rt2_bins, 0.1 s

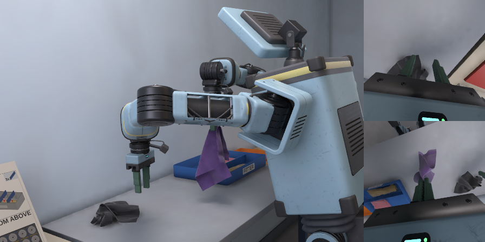R 329 66 303, 0 0 -100, 3 100 0, 3. L 433 359 138, 0 0 -100, -23 97 0, 45. Base. Camera -459 1270 534, 61 -78 -14, -79 -61 -5

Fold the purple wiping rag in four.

0 125 129 116 128 128 128 245 127 126 129 128 128 126 152 128 128 128
